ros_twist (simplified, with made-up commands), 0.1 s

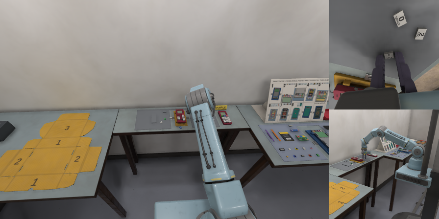R 709 -91 818, 0 0 -100, -81 -58 0, 18. Camera 23 181 1536, 73 -4 -68, -5 -100 0

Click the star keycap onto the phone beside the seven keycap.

twist: {linear: {x: -0.004, y: -0.003, z: 0.001}, angular: {x: 0.00, y: 0.00, z: 0.00}}
gripper: {position: 0.013}
